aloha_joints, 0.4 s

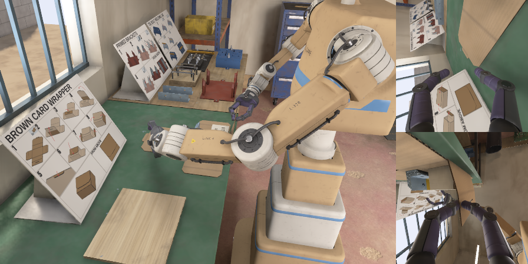R joints 14 52 -62 112 -10 10 -54, 297 -80 86, 31 91 -26, -94 34 8, 0, tips 0 -8 146, 0 6 146. L joints 46 27 -50 59 -38 11 34, 571 120 82, 48 -76 -44, -24 37 -90, 49, tips 0 33 146, 0 -33 147. Torso joints 536. Base. Camera 259 987 664, 15 -84 -52, -98 -19 2
[0.807, 0.465, -0.872, 1.023, -0.657, 0.191, 0.598, 0.39, 0.000, 0.033, 0.146, 0.000, -0.033, 0.147, 0.242, 0.915, -1.074, 1.952, -0.179, 0.180, -0.944, 0.00, 0.000, -0.008, 0.146, 0.000, 0.006, 0.146, 0.536, 0.000, 0.000, 0.000]

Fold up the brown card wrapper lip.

[0.806, 0.466, -0.871, 1.025, -0.657, 0.190, 0.598, 0.39, 0.000, 0.033, 0.146, 0.000, -0.033, 0.147, 0.239, 0.889, -1.027, 1.919, -0.215, 0.193, -0.638, 0.00, 0.000, 0.025, 0.122, 0.000, -0.038, 0.109, 0.536, 0.000, 0.000, 0.000]
